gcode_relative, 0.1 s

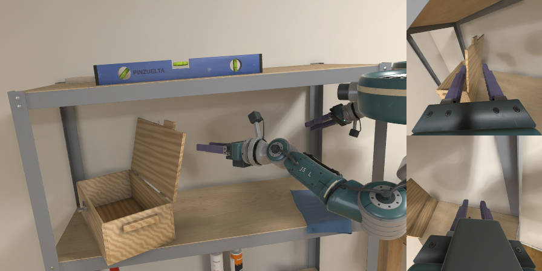R 505 -251 235, 91 -6 -40, -29 -79 -54, 29. L 615 277 281, 99 -11 -7, -12 -98 -14, 39. Camera 121 933 510, 59 -77 -23, -80 -60 -7

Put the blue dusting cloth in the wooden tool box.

T2 G91 G1 X12.0 Y1.8 Z1.9 A1.7 B-0.4 C1.4 S39.0
